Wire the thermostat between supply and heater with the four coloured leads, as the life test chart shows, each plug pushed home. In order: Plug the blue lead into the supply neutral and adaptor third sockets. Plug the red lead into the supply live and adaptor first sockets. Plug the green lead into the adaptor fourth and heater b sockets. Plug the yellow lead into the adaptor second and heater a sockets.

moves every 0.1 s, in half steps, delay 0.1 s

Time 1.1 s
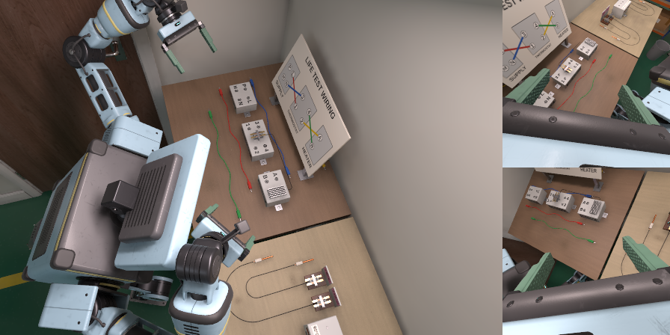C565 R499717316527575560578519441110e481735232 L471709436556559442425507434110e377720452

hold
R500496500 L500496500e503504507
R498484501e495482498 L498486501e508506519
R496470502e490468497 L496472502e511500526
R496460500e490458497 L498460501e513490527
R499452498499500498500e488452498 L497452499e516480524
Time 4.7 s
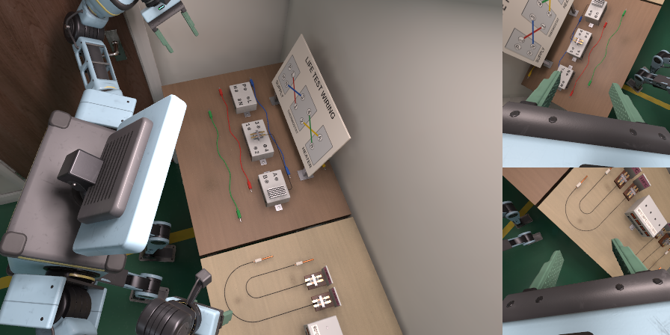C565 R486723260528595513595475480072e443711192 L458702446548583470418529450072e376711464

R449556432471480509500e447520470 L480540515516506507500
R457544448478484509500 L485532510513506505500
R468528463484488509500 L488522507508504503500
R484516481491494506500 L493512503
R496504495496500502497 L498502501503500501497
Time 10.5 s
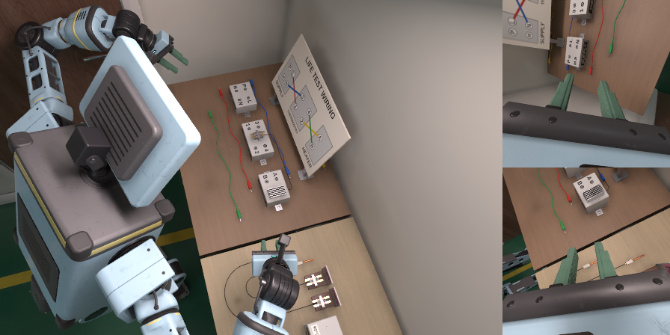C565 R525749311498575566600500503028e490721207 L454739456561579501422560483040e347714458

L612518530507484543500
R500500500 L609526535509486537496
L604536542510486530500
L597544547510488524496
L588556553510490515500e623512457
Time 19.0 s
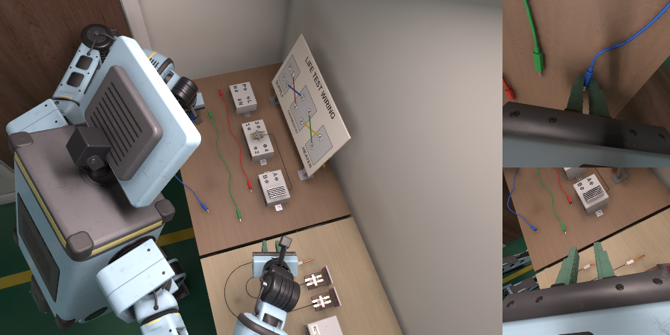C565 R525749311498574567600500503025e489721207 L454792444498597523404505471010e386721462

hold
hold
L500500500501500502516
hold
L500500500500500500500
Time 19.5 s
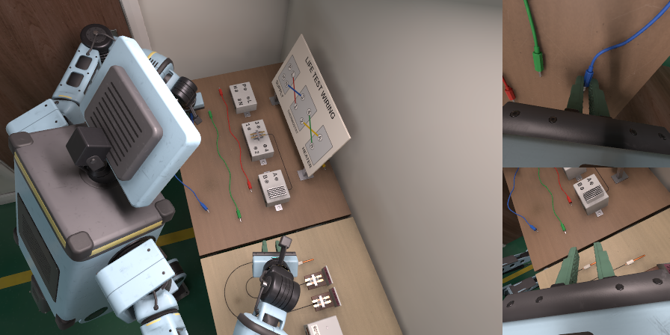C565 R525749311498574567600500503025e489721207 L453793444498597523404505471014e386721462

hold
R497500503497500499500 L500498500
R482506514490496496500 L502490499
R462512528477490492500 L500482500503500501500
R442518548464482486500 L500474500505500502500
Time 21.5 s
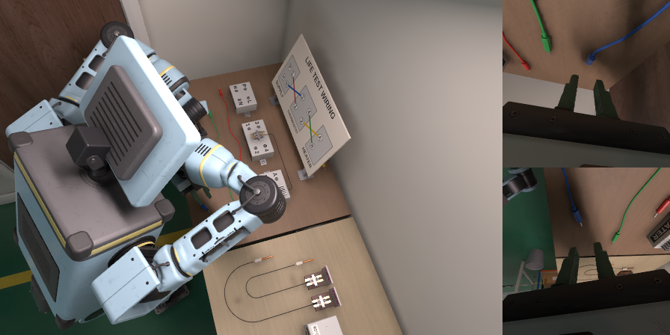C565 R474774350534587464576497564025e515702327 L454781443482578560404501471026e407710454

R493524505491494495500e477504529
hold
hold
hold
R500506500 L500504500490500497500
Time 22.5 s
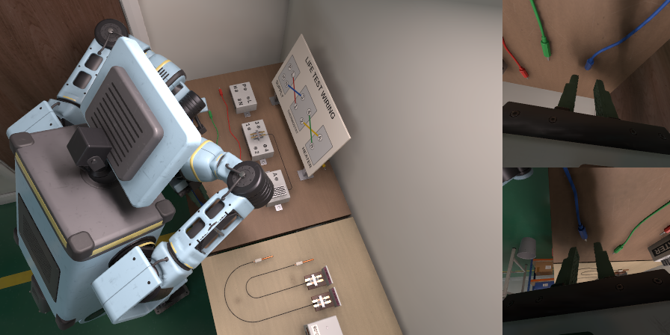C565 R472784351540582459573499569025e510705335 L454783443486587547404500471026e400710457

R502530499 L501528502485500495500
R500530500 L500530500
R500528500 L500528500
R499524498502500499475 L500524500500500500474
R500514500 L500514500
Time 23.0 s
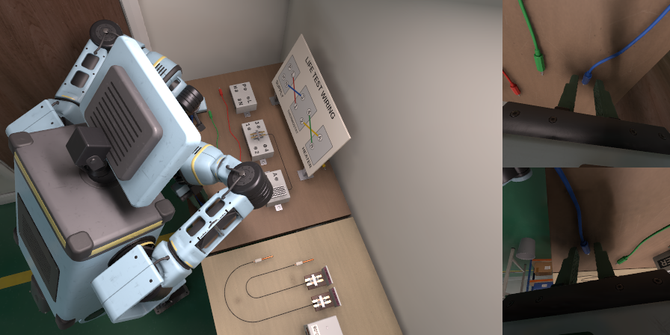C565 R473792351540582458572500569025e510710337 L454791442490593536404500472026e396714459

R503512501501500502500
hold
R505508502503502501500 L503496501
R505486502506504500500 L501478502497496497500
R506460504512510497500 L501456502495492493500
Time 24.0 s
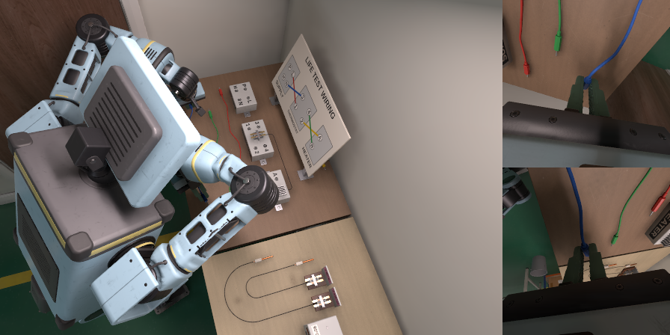C565 R474775354538587469584482552011e512698329 L455775443497597525409508459010e387710460

R525486557542538487500 L523490514481474475500
R527490560542538487500 L525490514481474475500
R526496559542538487500 L524496512479476476500
R526492559542538487500 L525492514481476475500
R526490559542538487500 L523494514481476475500
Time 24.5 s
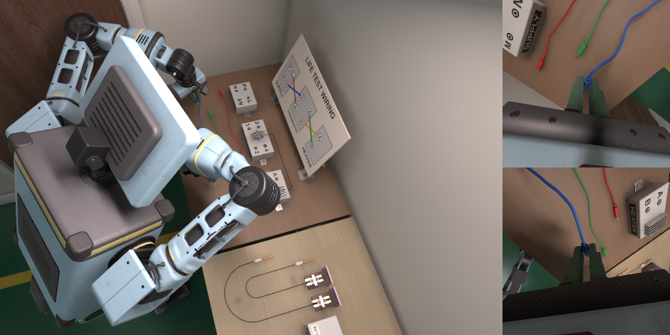C565 R481771370542590491591459507011e512692326 L462772447516598508425518436010e379711461

R526490559542538485500 L524492512481476475500
R526492559542538485500 L524492512481474475500
R526492559542538487500 L525492514481474475500
R528492558542538487500e482498520 L525492514481476475500
R528492558542538487500e479500524 L525492514481476475500
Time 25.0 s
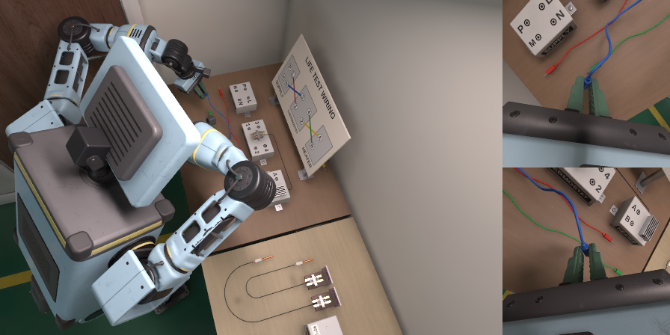C565 R488768386553584509578455457011e509691329 L469769450538593498448519417010e372716462

R525492557542538487500e478504526 L523492514481474473500
R525492557540538488500 L522492512481474473500
R528492558540538486500 L525492514481476475500
R530494557540536486500 L527496513482478477500
R532498556538534487500 L531498511483478479500
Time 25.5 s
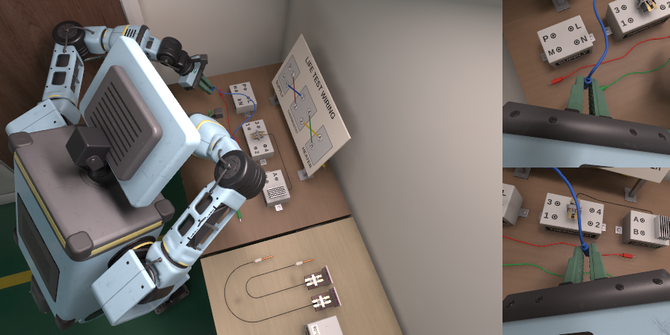C565 R496766402568572518550473418011e502693337 L475767454560580493473512404010e366720463

R538506556532530489500 L534506510485480480500
R543510554529526491500 L538512508486484482500
R540512546523520493500 L535516507490486487500
R532512537517514495500e498542516 L529514503494490490500
R519506520509508496500e505534507 L515508500
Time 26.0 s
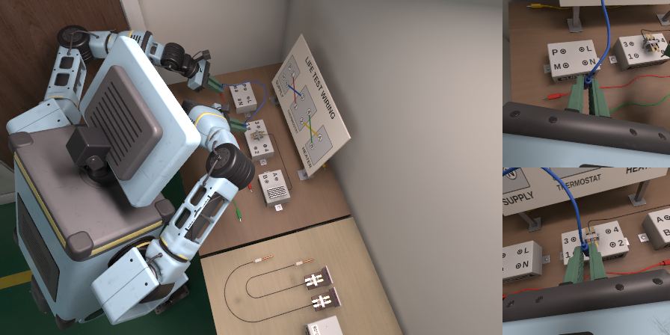C565 R506768417579559517524496403011e496702346 L485769457574568495492502400010e368725463

L504502500499498498500
hold
hold
hold
hold
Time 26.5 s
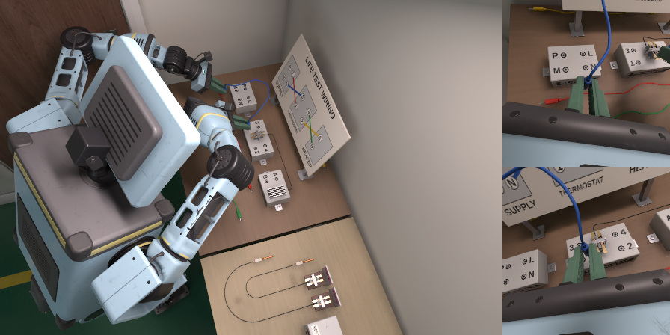C565 R508768420580557517520500402011e497707347 L487770457576565496494500400010e369726463

R515504511 L522500500499500498500
R531508524 L545502499500500494500
R541512531 L559506497499500492500e549504499
R541514531 L558508498499500492500
R528516521 L540510497
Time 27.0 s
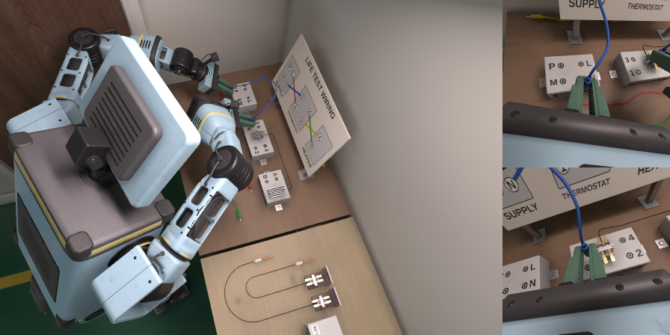C565 R514770424580557516520500402011e496710348 L495771457578563495494500400010e376726463

R513518510501498497500 L519516499501500497500
R503518503e504522500 L506518500
R500518500e508526499 L500516500
R502516499 L500514500
R500516500 L500516500
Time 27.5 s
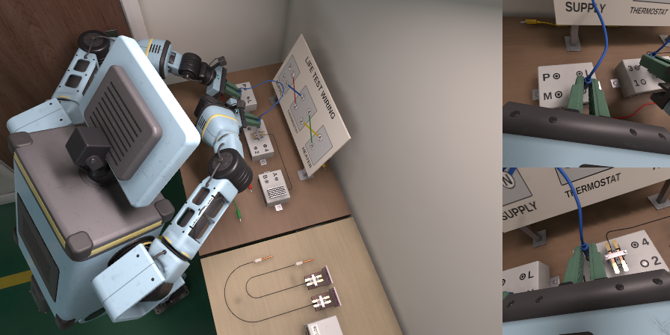C565 R518775428581557517521500402011e497716349 L501775456579561495494500400010e381729462

R500516500 L500514500
R502516499 L500516500
R502512499
hold
hold
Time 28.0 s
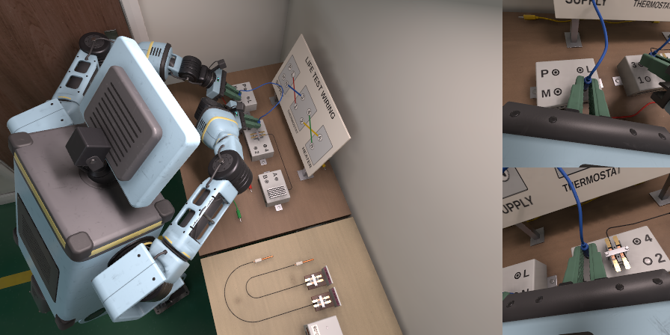C565 R518777428581556518521501402011e497718350 L501778456580560495494500400010e381730462

R502516499 L501514502
R502526499 L501524502
R502530499 L503528501
R502532499 L503532501
R502534499 L503532501
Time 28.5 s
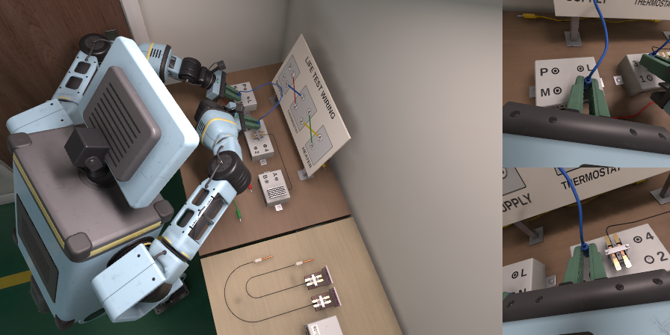C565 R518779428582554518521501402011e496719350 L500779456580559496494500400010e381731462

R502538499 L503534501
hold
hold
R502518499 L503516501
R502502499 L503500501
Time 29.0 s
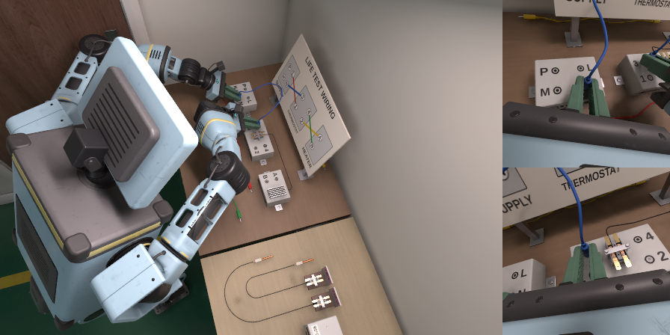C565 R518779428583553518521501402011e496720350 L500779456581558496494501400010e381732462

R502498499 L502496499
Le500488500
hold
R499498498
L500496500
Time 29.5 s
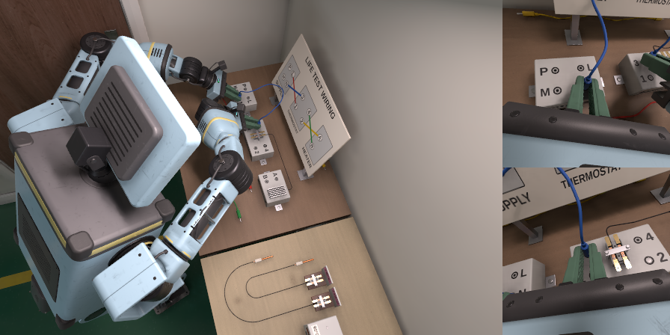C565 R518779428581556517521500402011e497719350 L501779456579561495494500400010e382730462

hold
L499500498500500500500
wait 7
R499498498500500500510 L499500498500500500510
R499498498498500501507 L499500498500500500508
hold
hold
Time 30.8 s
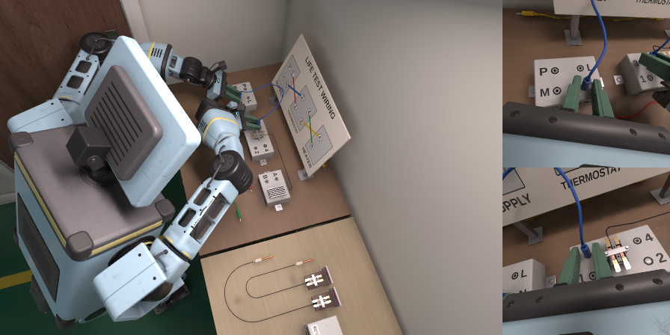C565 R518778427581557517521500402018e497718349 L501779456579561495494500400018e382730462

hold
R487494499 L490492502
R467478494500500500504 L476478503499500498503
R455466479493494505500 L459466506505502502500
R455466464481484512500 L445464507511506511500
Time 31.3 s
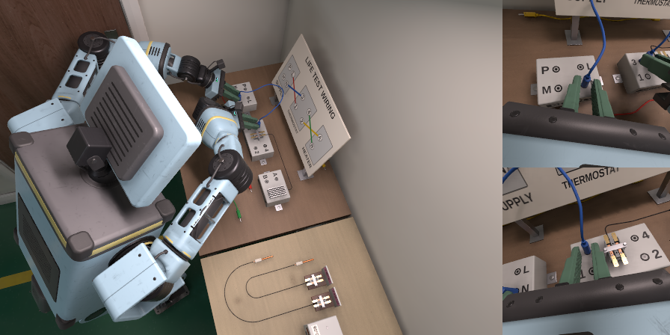C565 R515776427580557517521500402018e496717350 L498777456579561495494500400021e379729463

R471474451471474518500 L452474509519512520500
R491486445463468521500 L470492512529518529500
R503494445460466525500 L484504513533520534500
R505498444459464526500 L484506515533518534500
R504496442458464524500 L483504516533518534500e533464495
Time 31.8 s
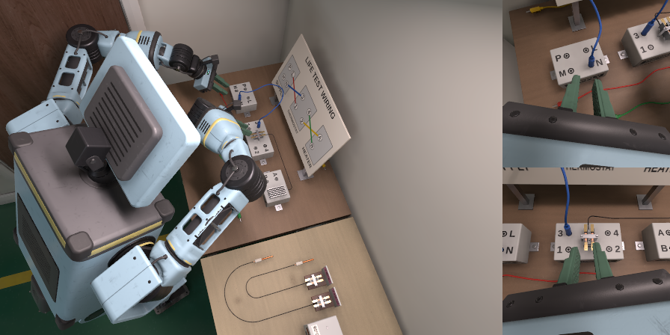C565 R508770414565574516546479413022e507706339 L488772459565576501480519404021e376722463

R503496443458466524500 L483504516533518534503
R503496443459466526500 L484502515533518534500
R503496445459464526503 L484506513533520534500
R505494444460464525500 L484502515533518534500
R503494443460466523500 L483502516533518534500
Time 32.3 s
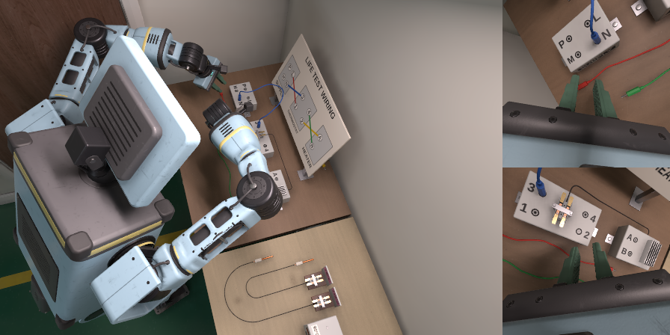C565 R510769398543590502577465447025e516703327 L483773463540590518454537419024e385714461

R503496443458466524500 L484504513533518534500
R503496445458464524500 L484504513533518532500
R504502446460466523500 L486506514532518530500e539476484
R504508451462468522500 L488508513532518530500e541480483
R503518460463470521500e497506508 L491510510529516529500
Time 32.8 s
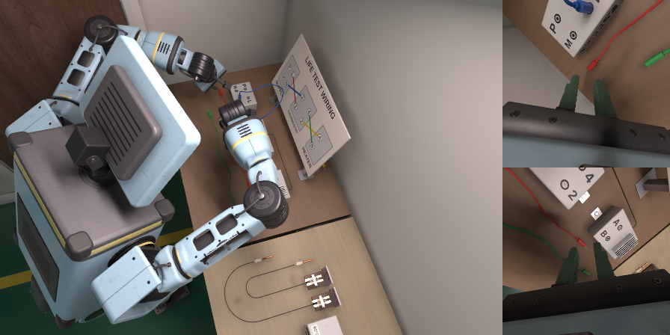C565 R511768381524593474596473493025e520706322 L478775468515588545427540445024e397708457

R502526467467470520500e490498517 L495512509527514528500
R500538474469472519500e486500523 L497518510526514526500
R500544478470474517500e482508531 L499520507525514524500
R500540485474478515500 L500518506521512520500
R501536487479482513500 L500518504515510516500
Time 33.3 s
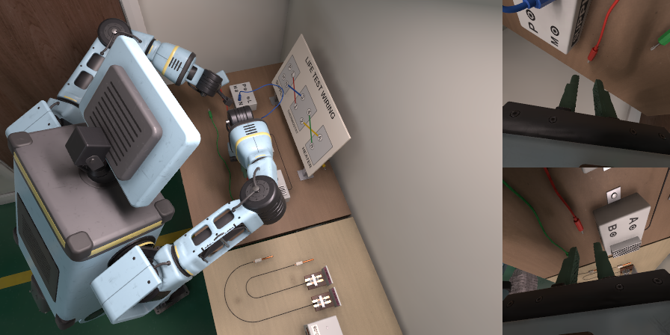C565 R511776374518586453597491522025e517706327 L477778470503578563412532464024e406707453

R501520491488488507500 L501508502510506509500
R500508496494496502500
hold
hold
R500504500 L501504502
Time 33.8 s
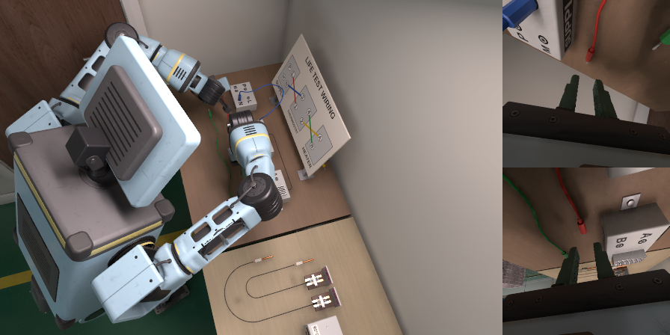C565 R511781372517582445595500531025e516710330 L477781471500572569408528471024e410708452

R498518501 L507518501
R498534501500502500500 L512532502501502502500
R501540502500504500500 L512538502
R501538502 L512536502500502500500
R498530501 L509528501
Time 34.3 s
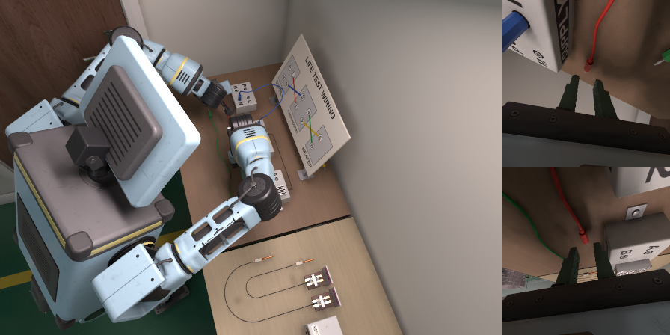C565 R511787372517582445596500529025e516714331 L479787471500572569408527472024e413712451

R498520501 L505520502
R500516500 L503516501
R500514500500500500475 L503514501500500500476
R499514498
L504510500
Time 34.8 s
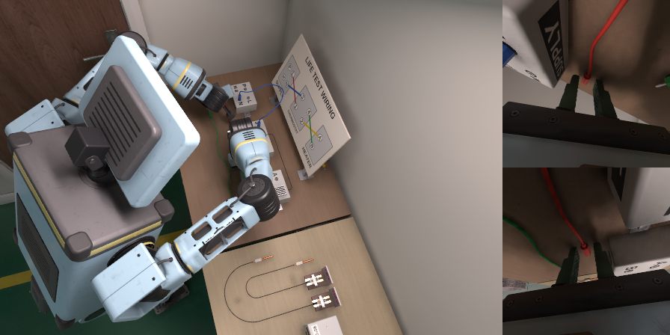C565 R511792372517582445596500529021e515717332 L480792471501572569408527472020e415715451

hold
R502510499 L501504502
R502490499504504500500 L496484500495500498500
R502462499512508497500 L490458497490500496500
R499424503519512492500 L483426494484498492500
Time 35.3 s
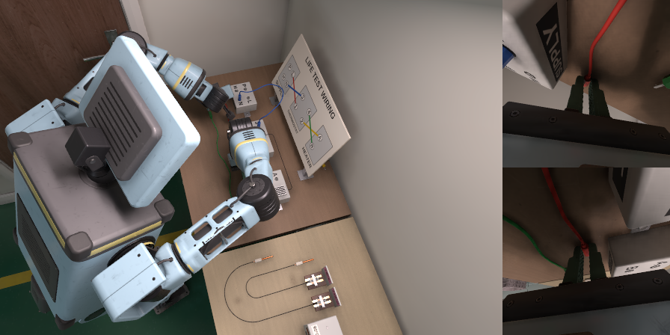C565 R511791372516582446596500528011e516717331 L480791471501573568408527472010e414715451

R495408509524516490500 L477414492478494488500
R490426519533524486500e507438465 L489432494467494483500
R487456531541530483500e504450468 L505460496460494482500
R484476539544530482500 L514478498459492480500
R484486539544530482500 L518488501459492480500
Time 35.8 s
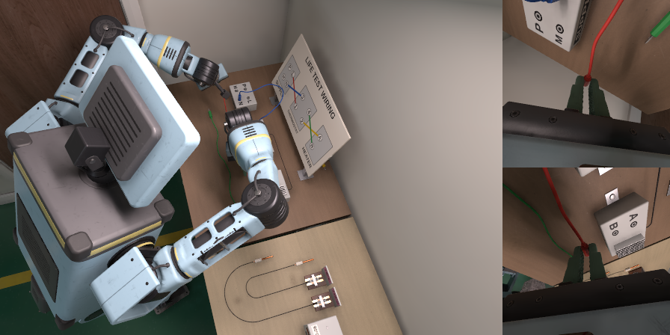C565 R509773376518593467598483507011e519702322 L478773470509587548413531460010e399707456

R484490539544530482500 L518490501459492480500
R482490540546532481500 L519492499459492480500e478516509
R482490540546532481500 L519492499459492478500e480514508
R484490539544530482500 L519492499459492478500
R484490539544530482500 L519490499459494478500
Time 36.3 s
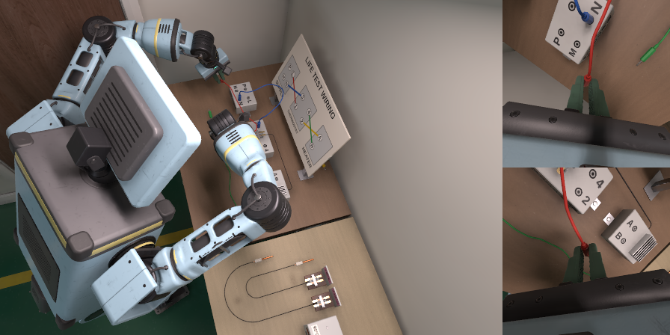C565 R504770387531595502590472468011e518695318 L483770469525596512423527442010e392711459

R484490539544532482500 L517492500459494480500
R482490540544532482500 L517492500459492480500
R484490539546532481500 L519492499459492480500
R485490538544530482500 L521492498459492480500
R488492539543530483500e466504548 L523492497461494479500
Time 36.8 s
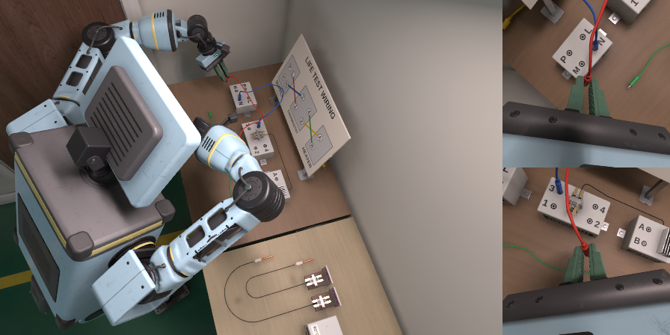C565 R499767398551581529571479433011e513692324 L488767469544587478433516428010e390719461

R497500546539528484500e467512550 L529500491465494482500
R508508551535524486500e468522550 L533508485470494484500
R515514548526518489500 L536514481476496488500
R517514541519512492500 L532512483481496490500
R510510524511508495500 L519508488
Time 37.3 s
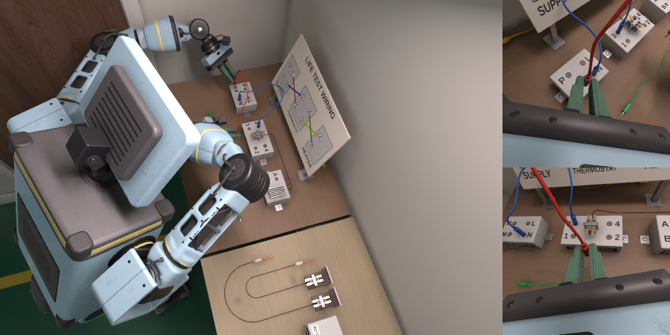C565 R499768411569561539551497414011e505697337 L496768467558569457439502421010e393728460

hold
hold
hold
hold
hold
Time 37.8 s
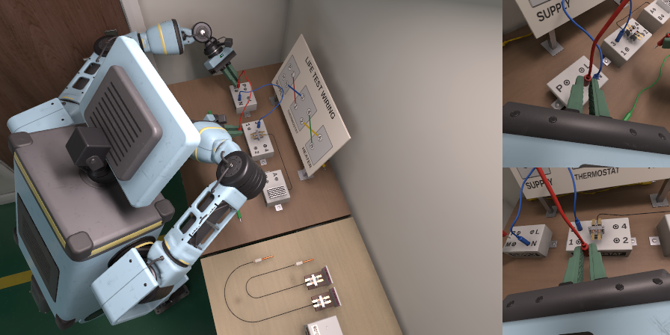C565 R501769414572557540548500412011e504699339 L498769465560566455440500420010e394730460

R513502516 L517502493
R529506534 L533504485499500498500
R537510543 L541508479
R538510545499498498500 L541508479
R525514531 L528512484
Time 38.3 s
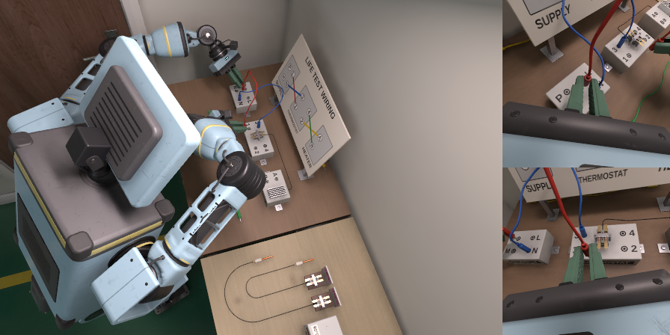C565 R506770420572558539548500412011e504702340 L504770462560565454439500420010e400731458

R511518517e493510509 L514518492
R503518507 L506520498
R501516502 L502518499
R499516498 L500516500
R500514500 L500514500
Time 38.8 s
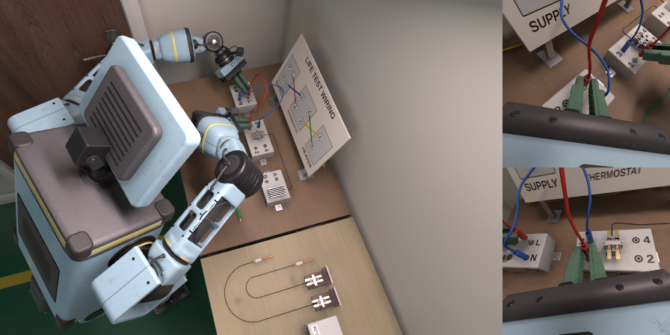C565 R509774425572557540549499413011e502706343 L508774460561565454440500420010e404733456

R500516500 L500514500
R502516499 L500514500
R502512499 L500514500
hold
hold
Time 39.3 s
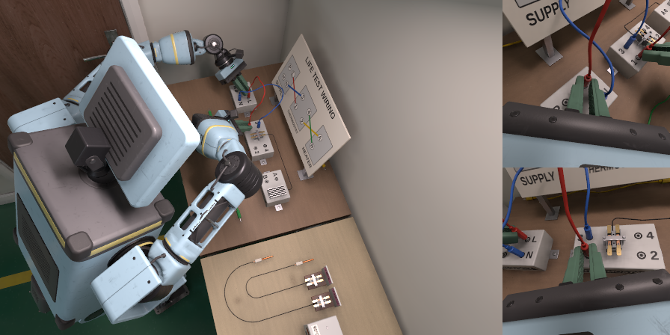C565 R509777425572557540549500413011e502708343 L508777460561565454440501420010e404735456

hold
R502514499 L500516500
R502522499 L500524500
R502528499 L500530500
R502530499 L500534500
R502532499 L500534500
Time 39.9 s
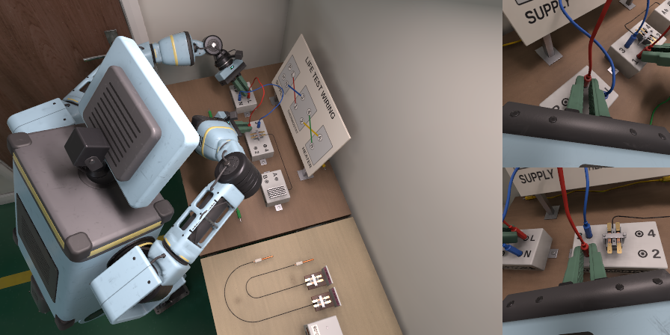C565 R509779425573555541549500413011e502709344 L508778460562564454440501420010e404736456

R502534499 L501534502
R502536499
L501536502
hold
hold
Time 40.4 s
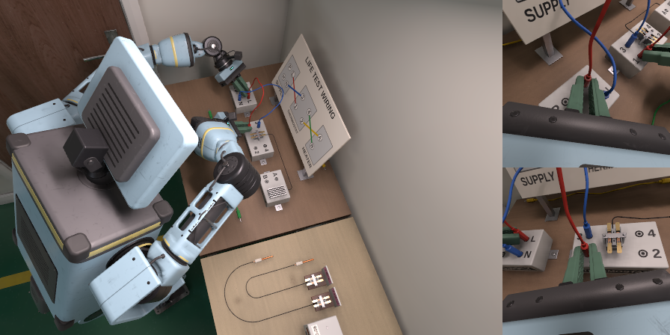C565 R509779425574553541549500413011e502710344 L508779460563563454440501420010e404737456

R502516499 L500514500
R502500499 L500500500
R502496499 L500496500
hold
R501496497
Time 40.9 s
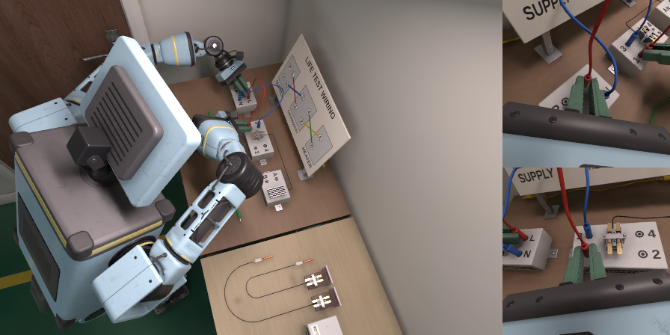C565 R509779425572557540549500413011e503709343 L508779460561565454439500420010e404736456

hold
hold
hold
R499498498500500500500 L499498498
hold
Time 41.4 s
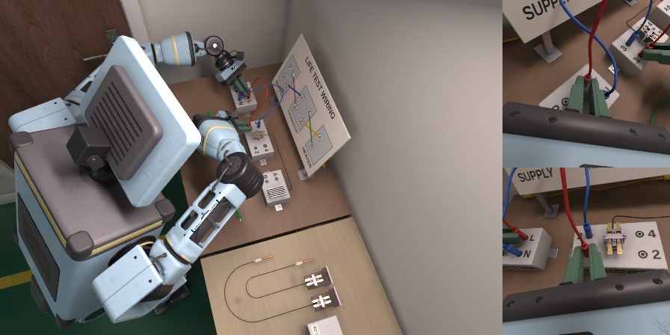C565 R509779425571557540549500413011e503709343 L508779460560565454439500420010e404736456

hold
hold
R499500498500500500510 L499498498500500500510
R499500498500500500507 L499498498500500500507
hold
hold
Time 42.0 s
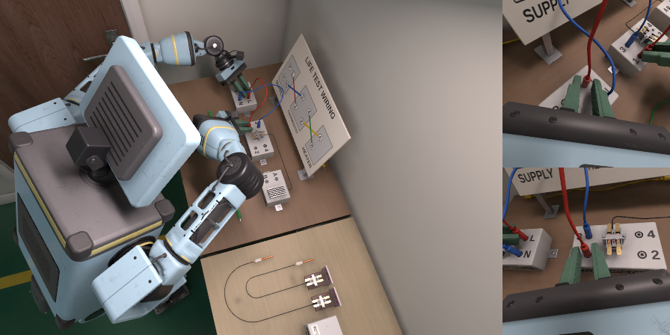C565 R509778425571557540549500413018e503709343 L508778460560566455440501420017e404735456

R492496497500502500500 L495498504
R475480486 L487482512
R462466470494498500504 L476466514503502501500
R460462445483488507500 L463462509512506508500
R469470424470478512500 L457468500522510517503
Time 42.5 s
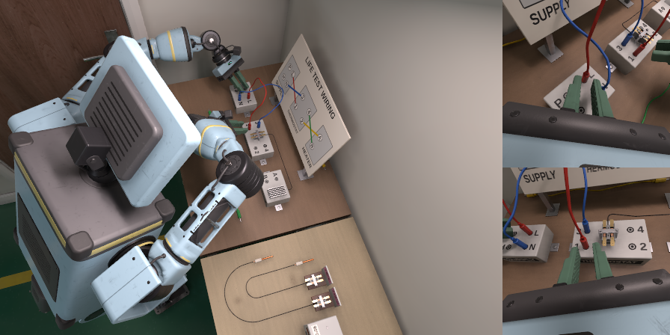C565 R503774420570559539550497414022e503705342 L504773462559567455439501421017e401733457

R487482415459472517500e540448434 L461480488531512522500
R499492412454470519500 L463494478537514526500
R502496410452468520500 L462498476539516527500
R502496410450468520500 L460496477539516527500
R502494410451468522500 L462494476537516528500
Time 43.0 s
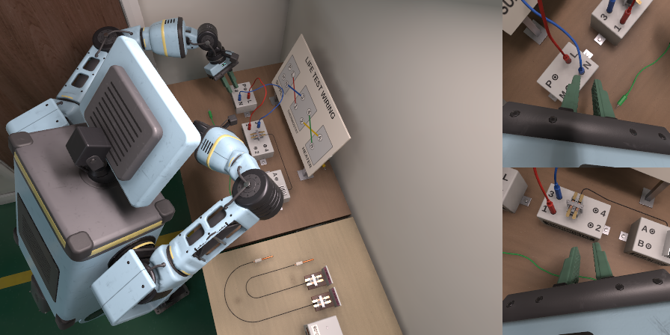C565 R501769396550582527573476436022e514693325 L493769458537589474428510432020e397721459

R502494410453468521503 L462496476537516528503
R502496410452468520500 L462496476537514528500
R502496410452468520500 L462496476537514526500
R502494410450468520500e514496460 L463496478538516525500e521456483
R503496412452468520500e511502469 L465498478537516526500
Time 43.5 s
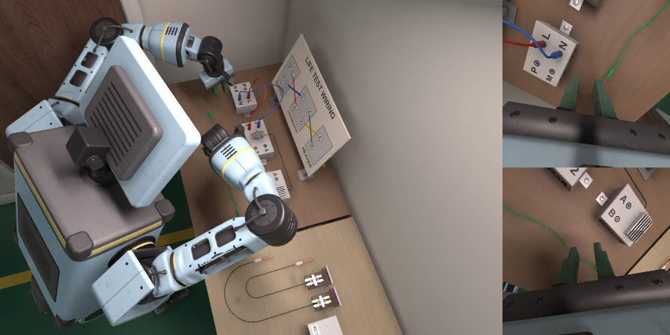C565 R502768371529596498592471475025e521691309 L483768451511599505416512447023e400710457

R503502417454468519500e511508478 L468502479537514526500
R502512426456470518500e509512490 L473512481534514525500
R503522438457472517500 L476524484531512524500
R504530451459476517500 L479532487530512520500
R501542461463476515500 L483542490527512519500
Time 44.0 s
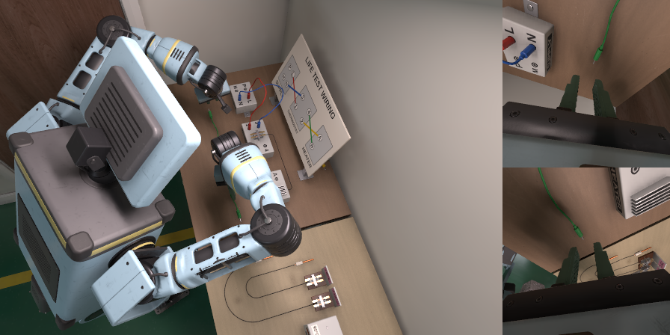C565 R503771350518590461598487515025e524696305 L474773445490591540407506464023e410702450

R501546470469478513500 L488546492525510518500
R501540476473482509500 L491540495519508514500
R500530485481488506500 L495528498513506510500
R500514494491494504500 L497512499506502504500
L499502498503500501500
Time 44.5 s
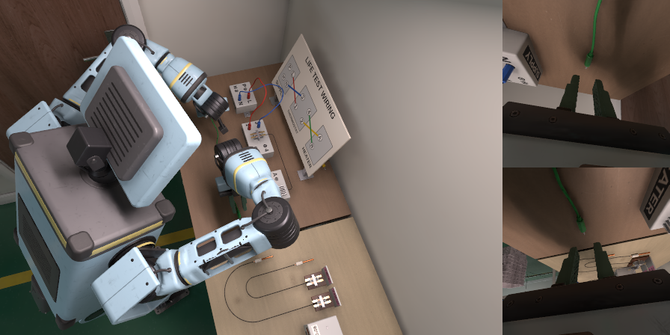C565 R503780344517581445595500530025e525703311 L472781444484582555404500471023e418705446

R500500500
L500500500
R500508500 L501508502
R498524501 L502524504
R497538503502502499500 L502536504
